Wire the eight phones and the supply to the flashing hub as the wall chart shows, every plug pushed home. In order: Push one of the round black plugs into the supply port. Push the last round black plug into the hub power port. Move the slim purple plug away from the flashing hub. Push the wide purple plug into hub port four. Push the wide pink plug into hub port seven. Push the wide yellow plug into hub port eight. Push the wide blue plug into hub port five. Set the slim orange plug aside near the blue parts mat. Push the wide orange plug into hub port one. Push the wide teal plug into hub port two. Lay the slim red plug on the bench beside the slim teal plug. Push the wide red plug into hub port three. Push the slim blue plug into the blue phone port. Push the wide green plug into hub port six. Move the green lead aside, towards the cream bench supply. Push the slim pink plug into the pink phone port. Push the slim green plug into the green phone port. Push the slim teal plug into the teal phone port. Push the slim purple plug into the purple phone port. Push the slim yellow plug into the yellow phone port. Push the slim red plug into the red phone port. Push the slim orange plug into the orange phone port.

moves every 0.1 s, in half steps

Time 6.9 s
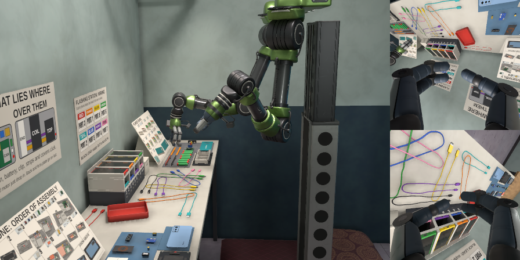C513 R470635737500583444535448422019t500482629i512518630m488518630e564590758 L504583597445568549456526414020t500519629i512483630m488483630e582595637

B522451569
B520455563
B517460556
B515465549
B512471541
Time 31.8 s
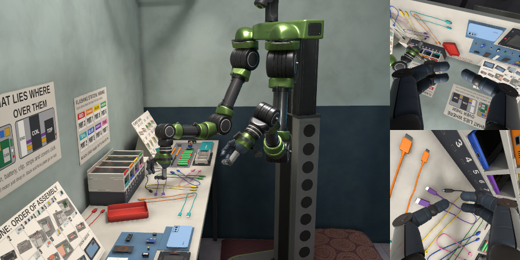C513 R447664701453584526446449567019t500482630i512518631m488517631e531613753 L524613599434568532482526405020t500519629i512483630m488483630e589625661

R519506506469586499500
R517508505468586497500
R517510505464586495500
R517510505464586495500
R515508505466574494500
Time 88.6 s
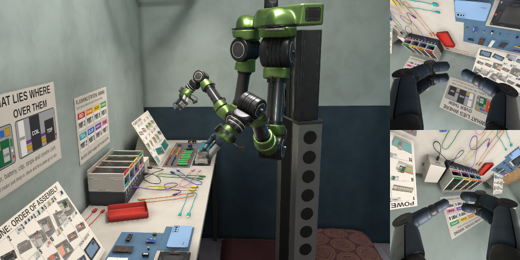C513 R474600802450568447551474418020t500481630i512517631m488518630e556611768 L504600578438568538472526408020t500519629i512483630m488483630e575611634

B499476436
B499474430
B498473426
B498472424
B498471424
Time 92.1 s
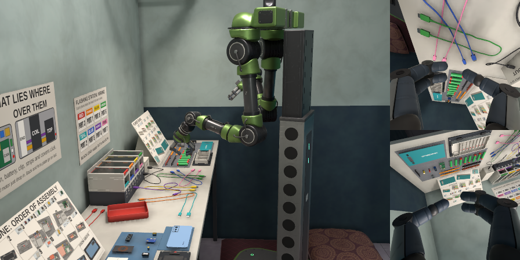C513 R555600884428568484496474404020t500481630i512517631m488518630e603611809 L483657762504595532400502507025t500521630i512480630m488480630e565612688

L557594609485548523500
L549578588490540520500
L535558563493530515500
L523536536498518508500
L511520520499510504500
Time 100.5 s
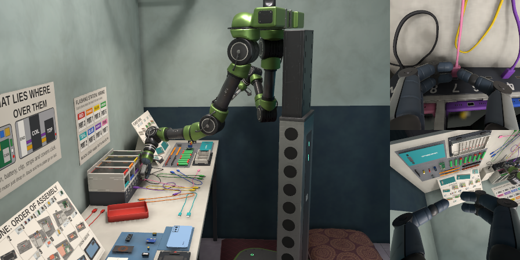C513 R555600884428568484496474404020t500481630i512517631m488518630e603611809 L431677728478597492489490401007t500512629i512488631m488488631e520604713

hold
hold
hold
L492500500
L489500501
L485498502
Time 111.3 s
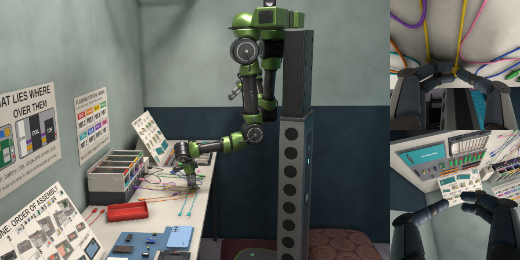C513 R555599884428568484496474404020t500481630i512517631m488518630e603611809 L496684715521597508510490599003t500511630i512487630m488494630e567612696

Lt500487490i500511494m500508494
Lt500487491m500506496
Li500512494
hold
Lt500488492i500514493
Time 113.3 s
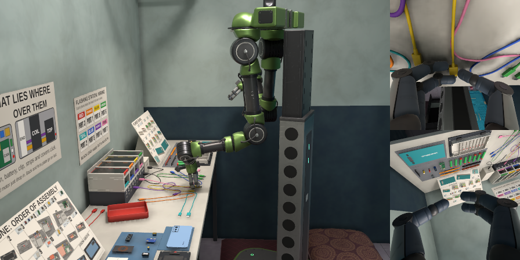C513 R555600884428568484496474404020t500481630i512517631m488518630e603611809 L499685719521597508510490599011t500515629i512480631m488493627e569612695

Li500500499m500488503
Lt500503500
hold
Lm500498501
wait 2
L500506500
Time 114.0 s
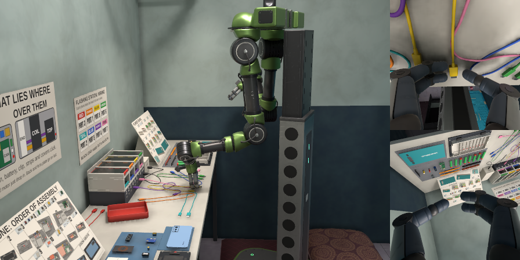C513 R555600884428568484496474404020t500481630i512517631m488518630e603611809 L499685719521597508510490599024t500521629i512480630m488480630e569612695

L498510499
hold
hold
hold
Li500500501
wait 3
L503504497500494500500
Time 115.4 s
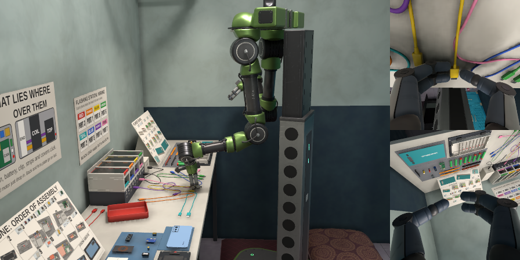C513 R555600884428568484496474404020t500481630i512517631m488518630e603611809 L499685718521597510504489599013t500516629i512485630m488486630e570612695

Lt500495500i500505500m500505500
Lt500499500i500501500m500500499
Lt500497498i500502498m500502498
hold
Lt500496498i500504498m500503499
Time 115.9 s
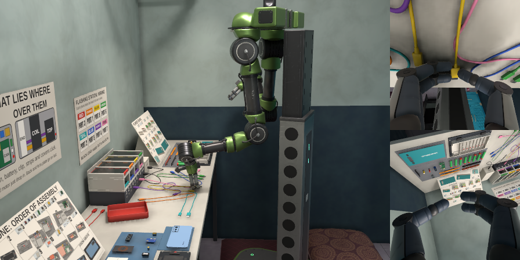C513 R555600884428568484496474404020t500481630i512517631m488518630e603611809 L499685718521597510504489599009t500513629i512487631m488488630e570612695

hold
Lt500497499m500503499
Lt500496499m500504499
Lt500496498i500505498
L500498500m500505498
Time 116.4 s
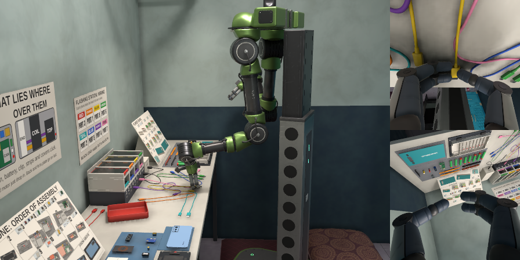C513 R555600884428568484496474404020t500481630i512517631m488518630e603611809 L499685718521597510504489599007t500512628i512487631m488488630e570612695

L498492499t500495497i500506497
L494478498t500494497
L489468497499504502500m500506497
L479462500496522513500t500493496
L469462505492546527500
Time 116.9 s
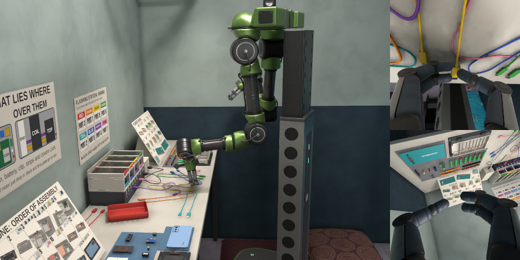C513 R555600884428568484496474404020t500481630i512517631m488518630e603611809 L497680718519598508508490599007t500512629i512488630m488488630e570612695

L461462511489564538500t500492495i500506497m500507496
L457464512487572542500
L454466513486576540500t500491495i500507497m500508496
L454470513484576539500t500490494
L454474515483578537500
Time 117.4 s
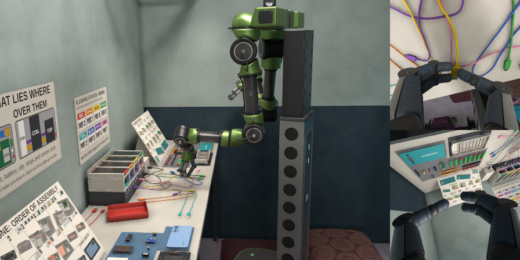C513 R555600884428568484496474404020t500481630i512517631m488518630e603611809 L486672721488599496559510580007t500512629i512488631m488488630e567612693

L452476515481578536500t500489493i500508496m500509495
L452480515480578534500
L451482517478578531500t500488492i500509495m500510494
L449484516475580526500
L447488517474580524500
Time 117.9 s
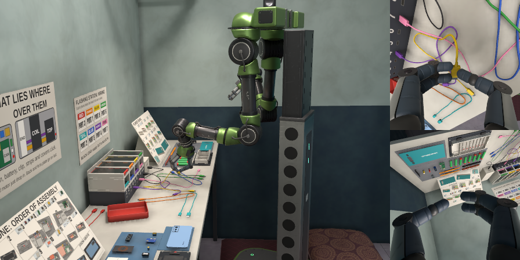C513 R555600884428568484496474404020t500481630i512517631m488518630e603611809 L474667725460592496588539528007t500512629i512488631m488488631e562612693

L447490517471580521500t500487491i500510494m500512493
L444492519468580517500
L444494519465580512500t500486490i500511494
L442496518463580506500
L442500520460578501500t500485489i500512493m500513492
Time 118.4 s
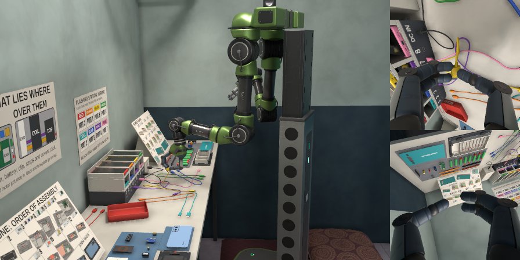C513 R555600884428568484496474404020t500481630i512517631m488518630e603611809 L461664729450586503579548462007t500512629i512488631m488488631e553613697

L442504520459578496500
L442510520459576490500
L440514520457574485500
L440524518458574481500
L443532516459574477500
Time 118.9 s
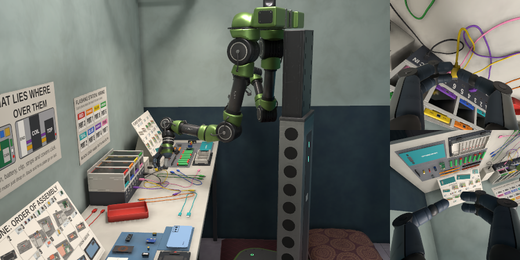C513 R555600884428568484496474404020t500481630i512517631m488518630e603611809 L448667734459591502543521412007t500512629i512488631m488488631e538610705

L445542515459574475500
L450546514462572474500
L462542509471558479500
L475530505480542484500
L487518502488526490500
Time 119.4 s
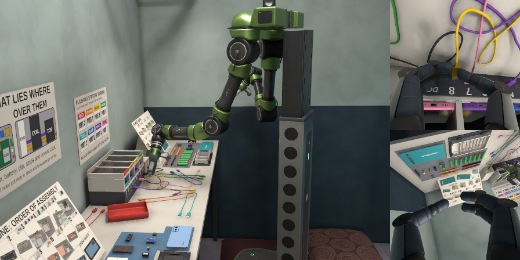C513 R554600884428568484496474404020t500481630i512517631m488518630e603611809 L438676737476597494496493400007t500512629i512488631m488488631e524605714

L494510500493516496500
L498506499
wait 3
Lt500484488m500514491
hold
hold
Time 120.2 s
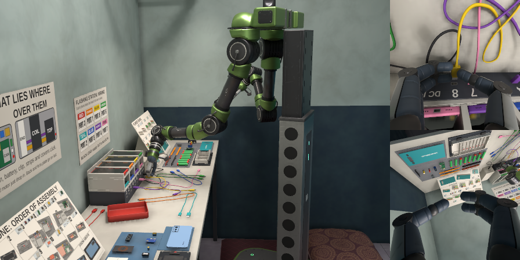C513 R555600884428568484496474404020t500481630i512517631m488518630e603611809 L437677737477597492489490401007t500512629i512488631m488488631e523605715

L492502498
L485502500
L481500501501500498500
L481500501
L485500500
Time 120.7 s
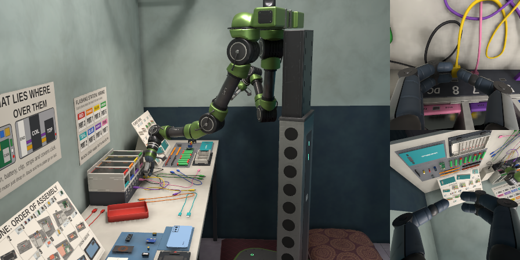C513 R555600884428568484496474404020t500481630i512517631m488518630e603611809 L433677737478597492489490401007t500512629i512488631m488488631e520603717

L488502498
L490500499
L490500499
L490500499
L487500500
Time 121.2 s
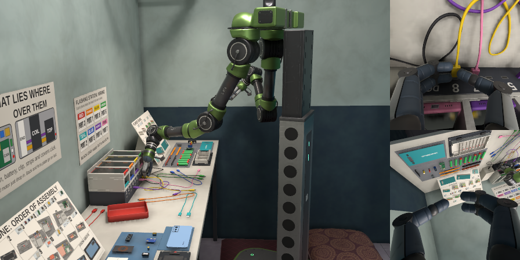C513 R555600884428568484496474404020t500481630i512517631m488518630e603611809 L431677737479597492489490401007t500512629i512488631m488488630e517602718

L485500500
L483500501
L481500501
L481500501
hold
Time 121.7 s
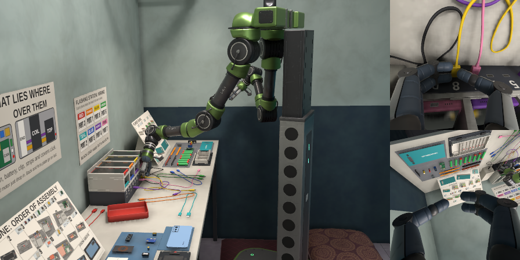C513 R555600884428568484496474404020t500481630i512517631m488518630e603611809 L430677738479597492489490401007t500512628i512488631m488488630e515600718

hold
hold
L487500500
L492500500
L498500499
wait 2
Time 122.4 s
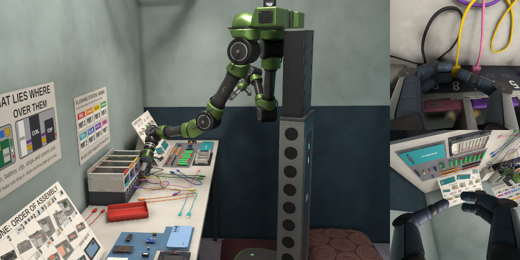C513 R555600884428568484496474404020t500481630i512517631m488518630e603611809 L430677738479597492489490401007t500512628i512488631m488488630e515601718

L498500499
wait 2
Lt500488492i500509495m500511493
Lt500496498i500503499m500504498
Lt500501500i500499500m500499500
Lt500502500i500498500m500498500
Lt500504500i500496500m500496500
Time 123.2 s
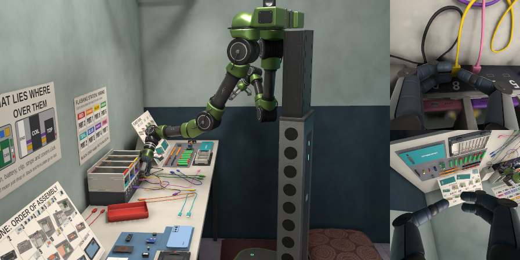C513 R555600884428568484496474404020t500481630i512517631m488518630e603611809 L430677738478597492489490401008t500512628i512487631m488488630e516601718

Lt500505500i500495500m500495500
Lt500507501i500494500m500491501
Lm500491501
Li500496500m500492501
Li500497500m500494500
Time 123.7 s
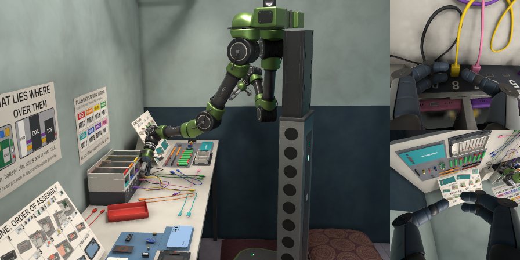C513 R555600884428568484496474404020t500481630i512517631m488518630e603611809 L430677738478597492489490401023t500520629i512481630m488479631e516601718

L502500501t500501500i500497500
L506488500
L512474502m500499500
L516460501i500501500m500501500
L524454505500504500500m500503500
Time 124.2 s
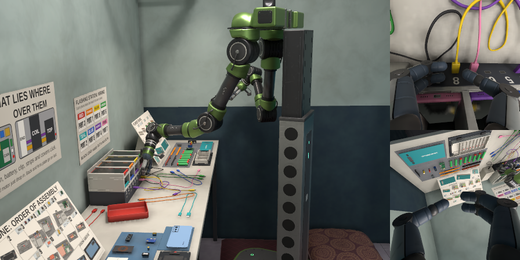C513 R555600884428568484496474404020t500481630i512517631m488518630e603611809 L431673738478597492489490401027t500521629i512479630m488476630e518602717

L546466535500524500500m500504500
L571482569499550498500
L594502597499572498500
L601512608500584500500
L605520611502588501500
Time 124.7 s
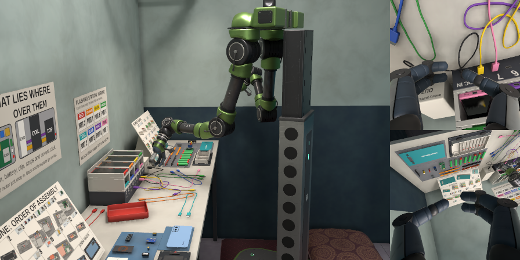C513 R555600884428568484496474404020t500481630i512517631m488518630e603611809 L447669754478597500452489413024t500521629i512480630m488480630e534608714

L601524608502588501500
L582524587502574501500
L561522562502554501500
L537516536504534501500
L521512519502518501500
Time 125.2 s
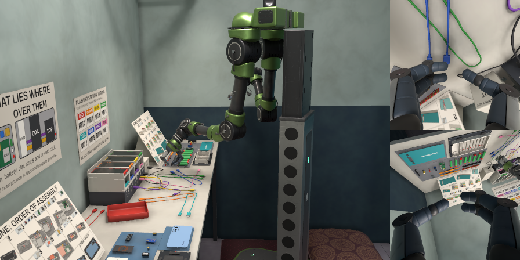C513 R555600884428568484496474404020t500481630i512517631m488518630e603611809 L464673772480597512415489448024t500521629i512480630m488480630e544611709

L510506507502508501500
hold
hold
hold
hold
L501518502
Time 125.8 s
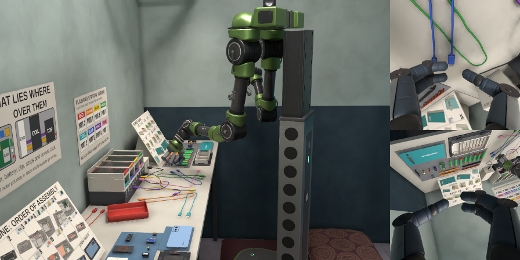C513 R555600884428568484496474404020t500481630i512517631m488518630e603611809 L465674773480597513414489451024t500521629i512480630m488480630e545611708

L505536506
L504548507
L503548505
L502540501
L501532498
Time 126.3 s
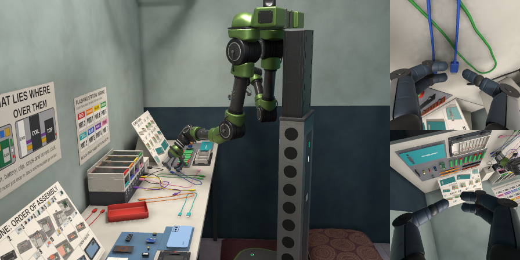C513 R555600884428568484496474404020t500481630i512517631m488518630e603611809 L465683775481597513414489451024t500521629i512480630m488480630e544611710

L501522498
L501514498
L501508498
hold
hold
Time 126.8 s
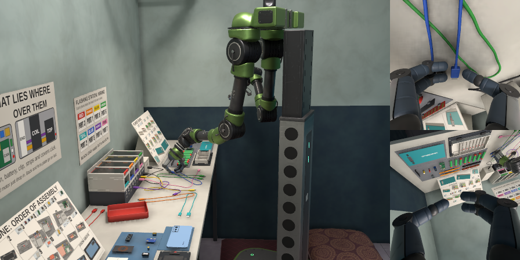C513 R555600884428568484496474404020t500481630i512517631m488518630e603611809 L465685775481597513414489451024t500521629i512480630m488480630e543610711

hold
Li500500501
Lm500500501
hold
hold
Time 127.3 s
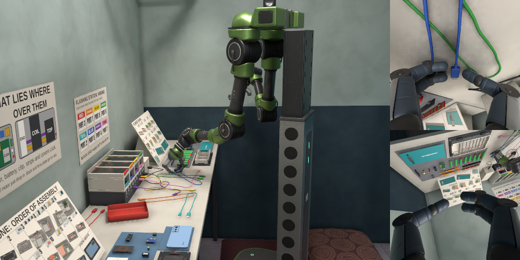C513 R555600884428568484496474404020t500481630i512517631m488518630e603611809 L465685775481597513414489451024t500521629i512480630m488480631e543610711

hold
L499502496m500499500
L497502495t500496500i500504500m500504500
Lt500495500i500505500m500505500
Lt500495500i500505500m500505500
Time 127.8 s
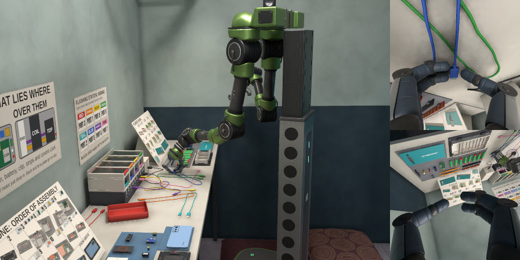C513 R555600884428568484496474404020t500481630i512517631m488518630e603611809 L465685774481597513414489451017t500517629i512483631m488484631e543611711

Lt500495500i500505500m500505500
Lt500495500i500505500m500505500
Lt500495500i500505500m500505500
Lt500499500i500501500m500501500
Lt500496498i500504498m500503498
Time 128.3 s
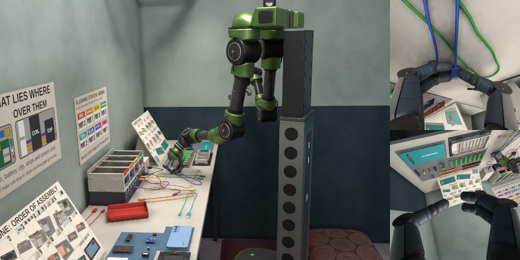C513 R555600884428568484496474404020t500481630i512517631m488518630e603611809 L465685774480597513414489451008t500513629i512487631m488488631e543611711

Lt500496498m500504498
Lt500495498i500505498
Lt500495498
Lt500495497i500505497m500505497
L501502498t500494497i500506497
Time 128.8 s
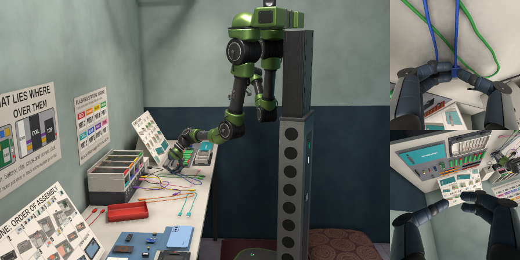C513 R555600884428568484496474404020t500481630i512517631m488518630e603611809 L465685774480597513414489451007t500512629i512487631m488488631e543611711

L501498498m500506497
L501490496t500493496i500507496
L504476493m500507497
L505464485500496500500t500492495i500507496m500507496
L493446460500482500500
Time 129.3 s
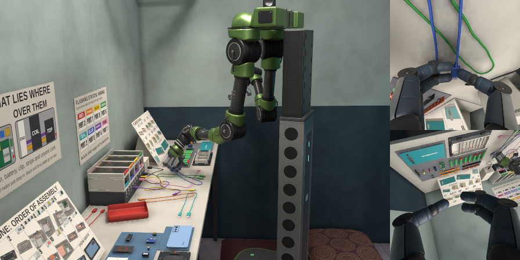C513 R555600884428568484496474404020t500481630i512517631m488518630e603611809 L465680773480597513414489449007t500512629i512488631m488488631e544611709

L476434434500468500500
L460428411500454500500t500491494i500508496m500508496
L452432396500448500500t500490494
L446444388500444500500t500490493m500509495
L441458382498444499500t500489493i500509495
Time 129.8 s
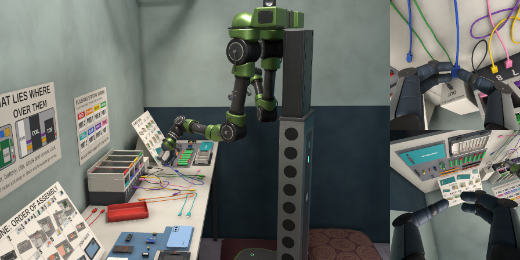C513 R555600884428568484496474404020t500481630i512517631m488518630e603611809 L456665752477597505438490422007t500512629i512488631m488488631e545611706

L438476379498444501500m500510495
L437492377498446501500t500488492
L437512377498450501500i500510494m500511494
L436530379498454501500
L441550382498460499500t500487491i500511494
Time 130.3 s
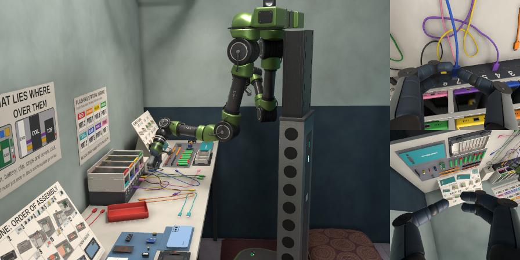C513 R555600884428568484496474404020t500481630i512517631m488518630e603611809 L443665727477597496470489405007t500512629i512488631m488488631e537610705

L447562392500466500500
L461560415500474500500t500486490i500512493m500512493
L472548439500482500500
L484530464t500485489m500513493
L492518479500496500500
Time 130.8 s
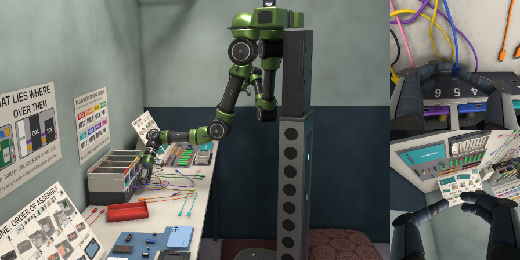C513 R555600884428568484496474404020t500481630i512517631m488518630e603611809 L434677709479597492488490401007t500512629i512488631m488488631e528608704

Lt500487491i500510494m500511494
Lt500488492m500510494
hold
hold
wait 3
L494502498
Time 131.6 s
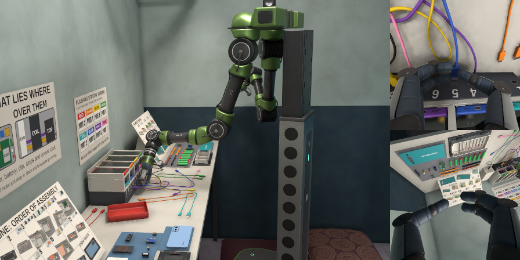C513 R555600884428568484496474404020t500481630i512517631m488518630e603611809 L433677709479597492489490401007t500512629i512488631m488488631e528608704

L488502498
L484500499
L484500499
L485500500
L487502500
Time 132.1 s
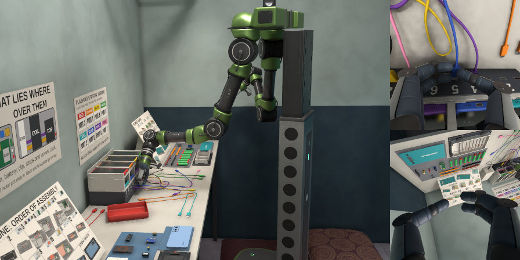C513 R555600884428568484496474404020t500481630i512517631m488518630e603611809 L430677709479597492489490401007t500512629i512488631m488488631e524607705

L490502499
L489500501
L489498501501498502500
L487498500t500487491i500511494m500511494
L485498502t500485489i500512493m500513492
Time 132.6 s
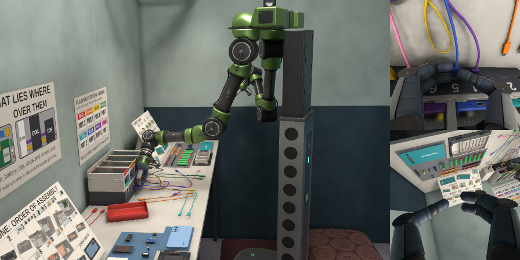C513 R555600884428568484496474404020t500481630i512517631m488518630e603611809 L428677709478597492490490401007t500512629i512488631m488488631e522606706

L483498501t500484488i500513493m500514492
L481500501
L481500501
L485500500
hold
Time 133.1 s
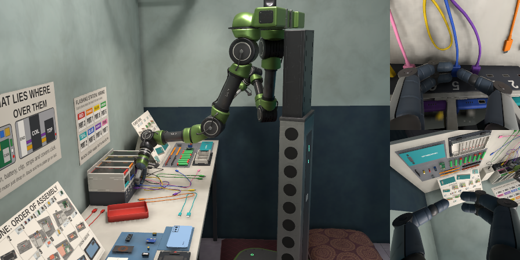C513 R555600884428568484496474404020t500481630i512517631m488518630e603611809 L427677709478597492490490401007t500512629i512488631m488488631e520605706

hold
hold
L492502500
L498502499
L500502500
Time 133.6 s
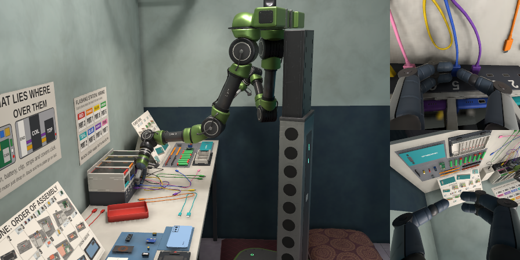C513 R555600884428568484496474404020t500481630i512517631m488518630e603611809 L427677709478597492490490401007t500512629i512488631m488488631e521605706

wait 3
Lt500487492i500510494m500511494
Lt500496497i500504498m500504498
Lt500501500i500499500m500499500
Lt500502500i500498500m500498500
Lt500504500i500496500m500496500
